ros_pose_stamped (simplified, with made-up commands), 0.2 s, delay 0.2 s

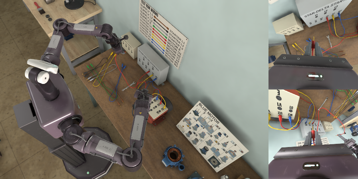R 556 -76 322, 39 59 -71, -66 72 23, 11. L 596 298 318, 40 4 -92, -26 -95 -16, 11. Base. Camera 189 -616 1520, 23 43 -87, 87 -48 0
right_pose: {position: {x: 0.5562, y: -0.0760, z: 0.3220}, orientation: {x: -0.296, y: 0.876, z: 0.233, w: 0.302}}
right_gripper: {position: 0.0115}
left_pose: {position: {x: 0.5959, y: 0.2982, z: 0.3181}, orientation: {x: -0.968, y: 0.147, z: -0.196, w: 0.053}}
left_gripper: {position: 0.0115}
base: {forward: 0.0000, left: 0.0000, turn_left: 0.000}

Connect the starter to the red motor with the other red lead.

right_pose: {position: {x: 0.5631, y: -0.0778, z: 0.3214}, orientation: {x: -0.303, y: 0.870, z: 0.231, w: 0.314}}
right_gripper: {position: 0.0000}
left_pose: {position: {x: 0.5982, y: 0.2979, z: 0.3155}, orientation: {x: -0.969, y: 0.138, z: -0.198, w: 0.051}}
left_gripper: {position: 0.0002}
